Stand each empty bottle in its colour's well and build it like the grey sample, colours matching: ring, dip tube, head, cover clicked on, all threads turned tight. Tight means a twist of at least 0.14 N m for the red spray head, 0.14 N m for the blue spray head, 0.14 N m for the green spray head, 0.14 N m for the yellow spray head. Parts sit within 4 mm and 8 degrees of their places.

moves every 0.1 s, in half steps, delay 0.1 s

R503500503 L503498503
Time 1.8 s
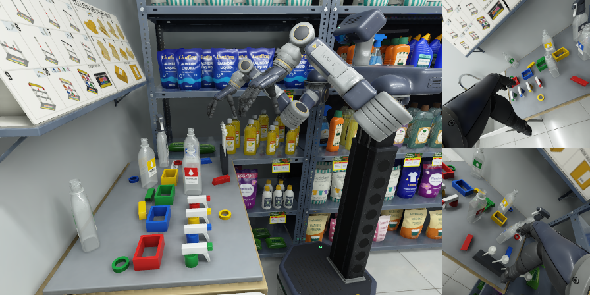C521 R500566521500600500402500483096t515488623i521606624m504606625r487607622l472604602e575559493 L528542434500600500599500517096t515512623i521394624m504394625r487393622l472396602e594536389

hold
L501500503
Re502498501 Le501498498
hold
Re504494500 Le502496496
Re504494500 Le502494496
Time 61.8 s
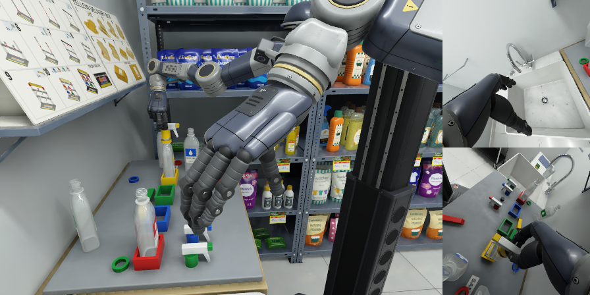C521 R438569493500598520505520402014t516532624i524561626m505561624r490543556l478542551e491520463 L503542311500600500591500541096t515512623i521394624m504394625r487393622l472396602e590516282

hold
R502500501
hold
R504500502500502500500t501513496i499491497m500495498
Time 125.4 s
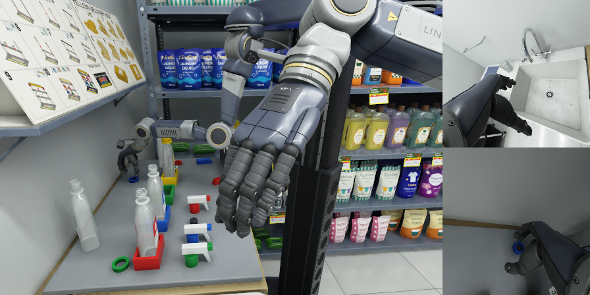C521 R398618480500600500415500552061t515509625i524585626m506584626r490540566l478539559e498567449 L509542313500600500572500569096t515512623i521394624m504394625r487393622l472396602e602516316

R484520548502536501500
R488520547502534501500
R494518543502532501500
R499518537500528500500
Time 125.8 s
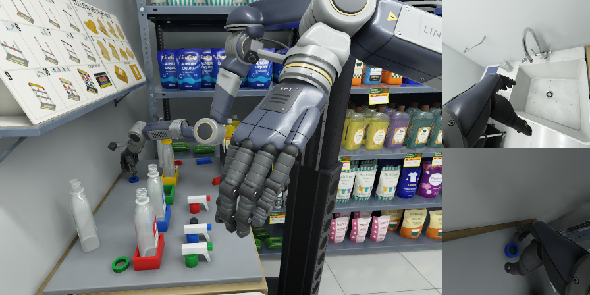C521 R394622491500600500431500573061t515509625i524585626m506584626r490540566l478539559e488563447 L509542313500600500572500569096t515512623i521394624m504394625r487393622l472396602e602516316

R504518526500520500500
R506516516502514501500
R506508507501508503500
hold
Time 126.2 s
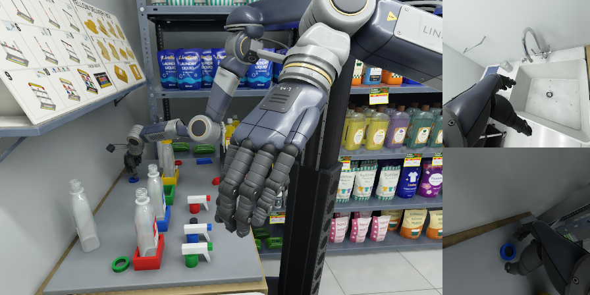C521 R395626495500600500442500582061t515509625i524585626m506584626r490540566l478539559e484561448 L509542313500600500572500569096t515512623i521394624m504394625r487393622l472396602e602516316

R502498501
hold
R502502501t500503500i500496500m500495500
R501516503499502497500t500504500
R501528503t500504500i500496500m500494500
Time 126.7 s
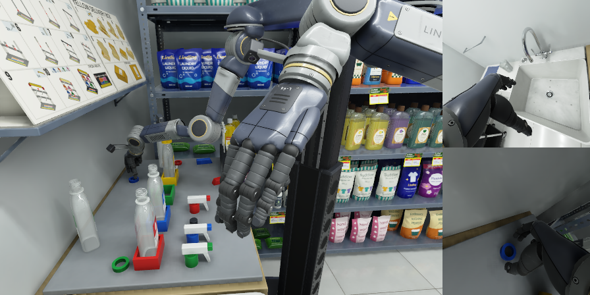C521 R395627495499600500443499582059t515509625i524584626m506583626r490540566l478539559e484561448 L509542313500600500572500569096t515512623i521394624m504394625r487393622l472396602e602516316

R499526502t500504500i500495500m500494500
R502520501t500504500i500495500m500494500
R502512501t500504500i500495500m500494500
R504506502t500504500i500494500m500494500
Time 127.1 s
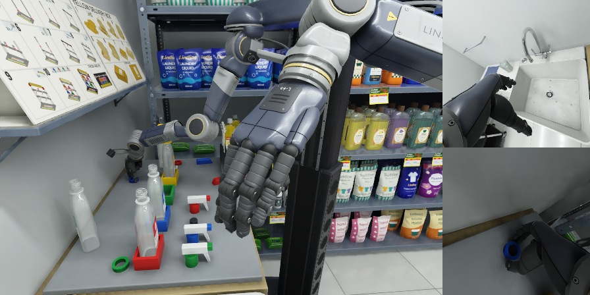C521 R395632496500600500444500583047t515514625i524578626m506575626r490540566l478539559e482560450 L509542313500600500572500569096t515512623i521394624m504394625r487393622l472396602e602516316

Rt500504500i500494500m500493500
Rt500505500i500494500m500493499
Rt500500499i500494500m500499499
Rt500502500i500498500m500497499
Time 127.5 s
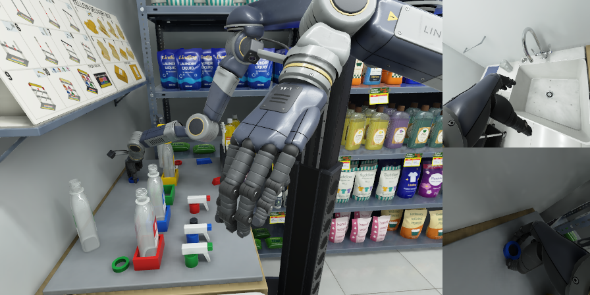C521 R395633496500600500444500583038t515517625i524571626m506570626r490540566l478539559e482560450 L509542313500600500572500569096t515512623i521394624m504394625r487393622l472396602e602516316

Rt500507499i499498499m500496499r500500499
Rt501512498i499496498m500494498r500500497l501500498
Rt501515498i499494499m500493498
Ri499494499r500500497l501501497
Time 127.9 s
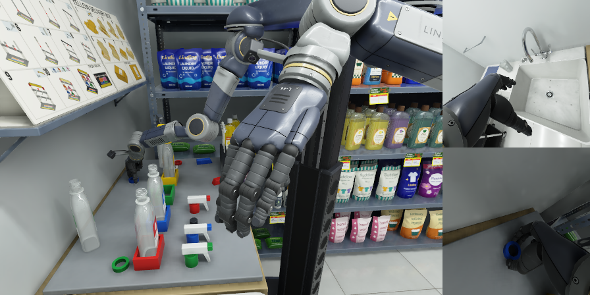C521 R395633496500600500444500583037t515517624i524570625m506569626r490540565l478539559e482560450 L509542313500600500572500569096t515512623i521394624m504394625r487393622l472396602e602516316

R503500499r500500497
Rr500500497l501500498
R503500499t500513498r500500497l500500498
hold
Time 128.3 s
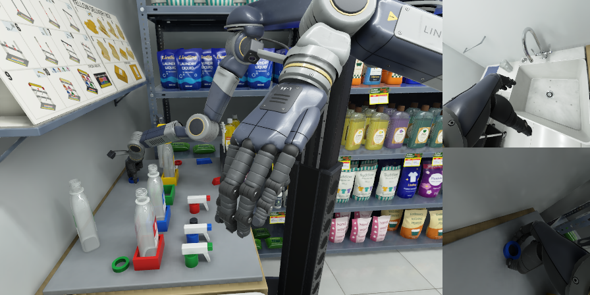C521 R395633496500600500444500583036t515518625i524570626m506569626r490540561l479540556e482560450 L509542313500600500572500569096t515512623i521394624m504394625r487393622l472396602e602516316

Rr500501497l500500498
hold
R503488497r500501498l500501498
R505466493
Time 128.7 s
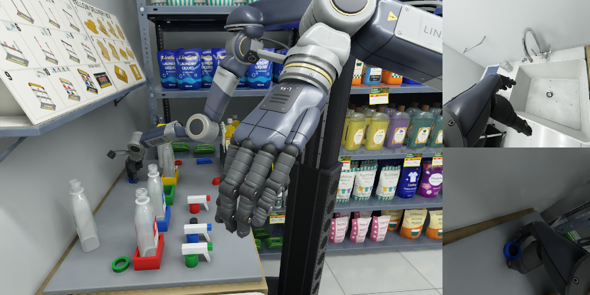C521 R395633495500600500444500583036t515518625i524570626m506569626r490541558l479540553e482560450 L509542313500600500572500569096t515512623i521394624m504394625r487393622l472396602e602516316

R512444481502496501500
R525430463503488503500r500501499l500501499
R534422447503482503500e566522478
R540420437505480504500
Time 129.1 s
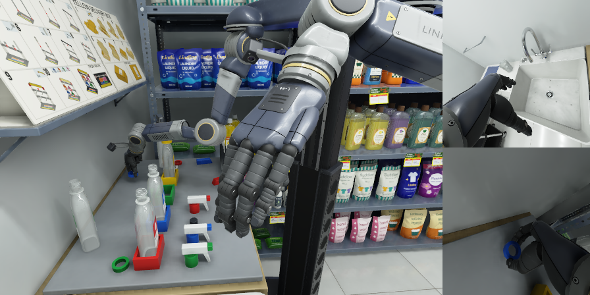C521 R398621489499600502439498579036t515518625i524570626m506569626r490542557l478542552e489563447 L509542313500600500572500569096t515512623i521394624m504394625r487393622l472396602e602516316

R544422432505480504500r499501499
R547426431505478504500
R548428429505478504500
R549432427503478503500
